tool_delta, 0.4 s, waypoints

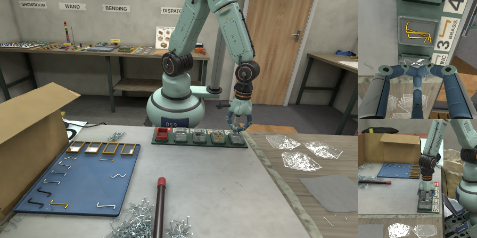R 256 437 771, -1 100 0, 42 1 91, 2, tips 0 -8 133, 7 3 133, -9 5 132. Base. Camera 488, 2 45 89, 100 -4 0

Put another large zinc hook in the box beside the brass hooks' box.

R500502511499500500499t500505496i493497495m507496495 B500500500
